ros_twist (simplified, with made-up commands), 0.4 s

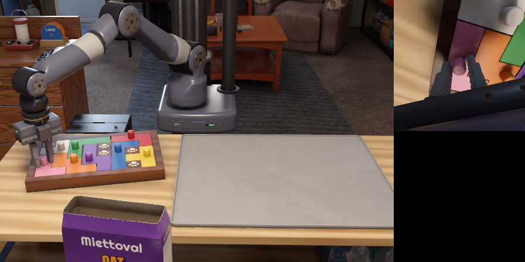R 582 -363 907, 1 0 -100, -69 72 0, 27. Base. Camera 1693 95 1548, -90 -3 -44, -3 100 -1

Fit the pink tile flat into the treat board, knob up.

twist: {linear: {x: -0.016, y: 0.010, z: 0.126}, angular: {x: 0.00, y: 0.00, z: 0.00}}
gripper: {position: 0.058}
cmd_vel: {linear: {x: 0.000, y: 0.000}, angular: {z: 0.000}}
